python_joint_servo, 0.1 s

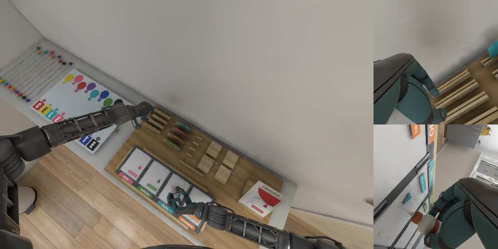R joints -6 40 -75 109 3 -2 -86, 171 57 84, 75 56 -34, -65 74 -20, 27, tips 15 25 125, 24 67 126, 6 68 125, -11 43 55. L joints 62 51 -100 90 48 -25 33, 547 223 116, -1 0 -100, -86 50 1, 12, tips 15 -27 124, 15 -66 125, 7 -44 74, -10 -40 66. Torso joints 676. Base. Head 3 69. Camera 216 3 874, 36 2 -93, 4 -100 0
right.servo_j([-0.107, 0.691, -1.301, 1.897, 0.057, -0.038, -1.509])
right.gripper.move(0.027)
right.move_thumb(0.015, 0.025, 0.125)
right.move_index(0.024, 0.067, 0.126)
right.move_middle(0.006, 0.068, 0.125)
right.move_ring(-0.011, 0.043, 0.055)
left.servo_j([1.090, 0.895, -1.747, 1.575, 0.842, -0.444, 0.575])
left.gripper.move(0.012)
left.move_thumb(0.015, -0.027, 0.124)
left.move_index(0.015, -0.066, 0.125)
left.move_middle(0.007, -0.044, 0.074)
left.move_ring(-0.010, -0.040, 0.066)
torso.move(0.676)
base.move(0.000, 0.000, 0.000)
head.move(0.045, 1.201)

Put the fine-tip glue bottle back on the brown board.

right.servo_j([-0.104, 0.712, -1.300, 1.927, 0.059, -0.048, -1.503])
right.gripper.move(0.012)
right.move_thumb(0.016, 0.033, 0.123)
right.move_index(0.023, 0.063, 0.124)
right.move_middle(0.006, 0.064, 0.124)
left.move_index(0.015, -0.067, 0.125)
head.move(0.043, 1.201)
